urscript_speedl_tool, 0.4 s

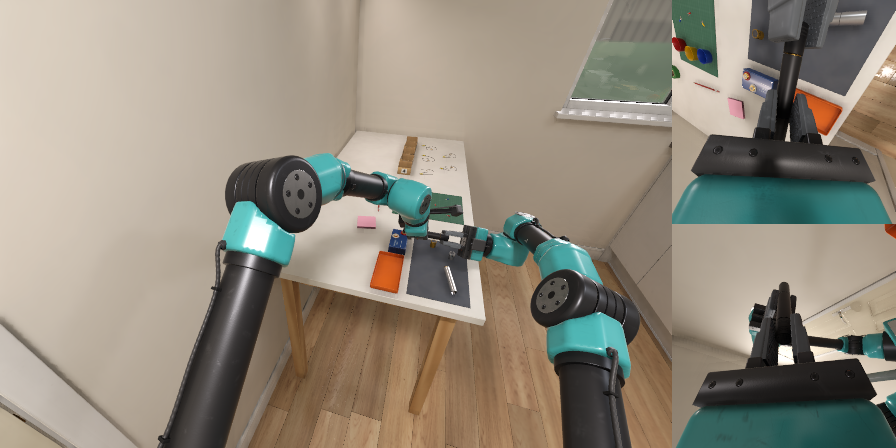R 325 539 671, -98 -12 15, -18 85 -49, 19. L 248 520 677, 37 84 41, -19 50 -85, 19. Camera 717, 0 59 81, 100 0 0

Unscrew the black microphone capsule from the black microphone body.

speedl(in_tool([0.000, 0.001, 0.002, -0.01, 0.02, -0.02]), a=5) # right
rq_move(177) # right
speedl(in_tool([0.000, 0.000, 0.000, 0.00, 0.00, 0.00]), a=5) # left
rq_move(254) # left
